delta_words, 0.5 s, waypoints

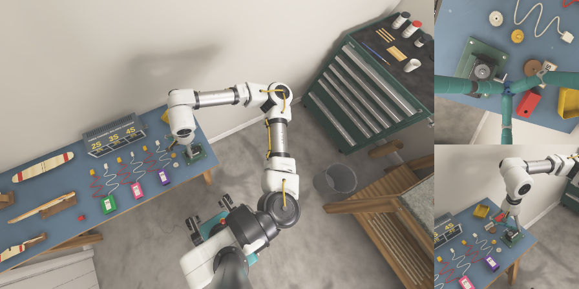R -150 815 314, -13 98 11, -39 -16 91, 8, tips 0 -10 167, 10 6 167, -8 5 167. Camera 891, 0 93 36, 100 0 0

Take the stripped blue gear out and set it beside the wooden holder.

R left 104 down 45 away 70 tipnear 2 cw 13 tipleft 1 close 8t500512493i486492492m512493493
